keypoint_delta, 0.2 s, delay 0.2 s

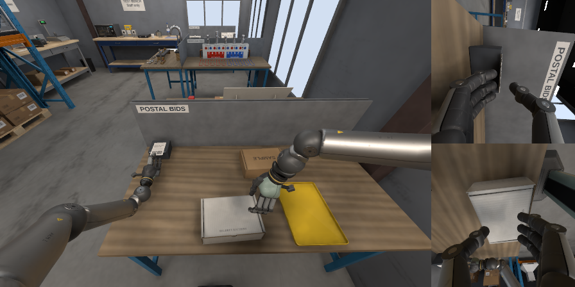R 152 567 299, -32 94 -5, 6 -3 -100, 50, tips 0 -34 145, 23 34 147, 0 33 147, -23 34 146. L -357 664 617, -4 0 100, 0 -100 0, 22, tips 0 20 145, 23 -20 146, 0 -19 146, -23 -20 146. Base. Camera 745, 0 67 75, 100 0 0

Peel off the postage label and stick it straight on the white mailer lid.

R500500500500500505500500496t500500500i500500500m500500500r500500500 L498500529500511499500490499t500494500i500505500m500505500r500506500 B500500500
